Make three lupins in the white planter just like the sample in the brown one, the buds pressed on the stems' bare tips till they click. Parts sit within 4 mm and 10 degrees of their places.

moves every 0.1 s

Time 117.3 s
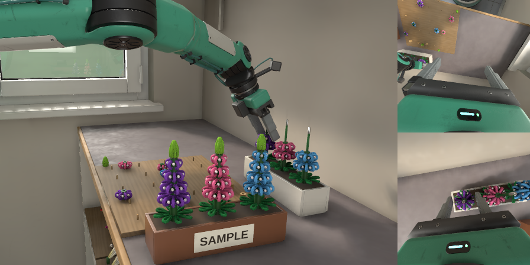C514 R544561479547587515538495408056e470490393 L467485524500600500460500592110e390454569

R494494499
R488487497500500499492
R480478495
R472475494500499500500
R463487496500494501500
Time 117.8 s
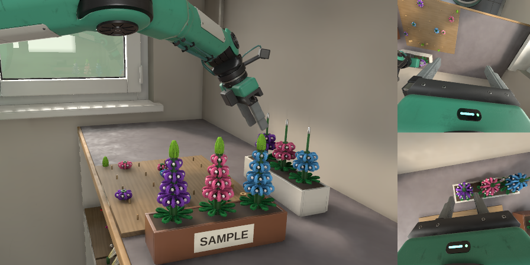C514 R535553477548586515539495408048e469485387 L467485524500600500460500592110e390454569

R457504499501489501500
R458514501501485501500
R463515501501483501500
R463516502500482501500e497506483
R460517502500482501500e497506485
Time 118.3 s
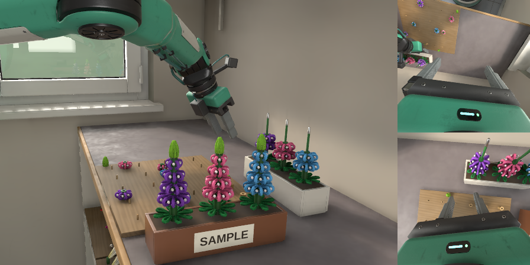C514 R515560476540587529563496423048e467486375 L467485524500600500460500592110e390454569

R457517502501482501500e497507486
R455519502501482501500
R456518502501482501500
R457518502501482501500
R458518501501482501500
